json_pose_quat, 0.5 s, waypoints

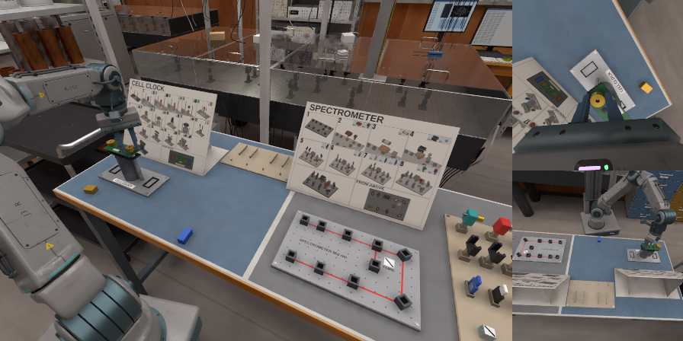R 514 214 155, 0 1 -100, -68 74 1, 28. Base. Camera -78 -333 595, 77 16 -62, 19 -98 -1
{"arm": {"position": [0.514, 0.214, 0.155], "rotation": [0.001, 0.363, -0.932, -0.004], "gripper": 0.028}, "base": [0.000, 0.000, 0.000]}

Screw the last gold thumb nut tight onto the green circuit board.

{"arm": {"position": [0.515, 0.214, 0.152], "rotation": [-0.001, 0.701, -0.713, -0.006], "gripper": 0.037}}
